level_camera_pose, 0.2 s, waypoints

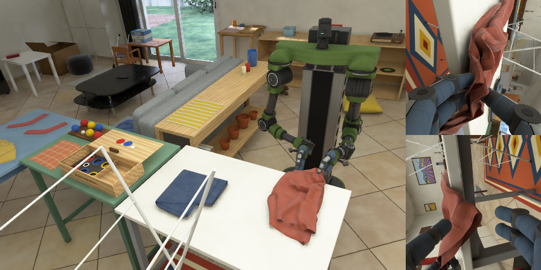R 438 1092 1376, -45 22 -86, 11 98 19, 52, tips 0 -35 146, 12 34 147, -12 34 147. L 509 1038 1244, -74 37 -56, -29 -93 -23, 0, tips 0 8 145, 12 -7 147, -12 -6 147. Base. Camera 1852, -5 52 85, 100 9 0
R609773594455522414511598519052t500500500i500500500m500500500 L627760561426537444471407477000t500500500i500500500m500500500 B500500500

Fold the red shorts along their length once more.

R610774593454515413507599513052 Lt500470481i500524487m500526485
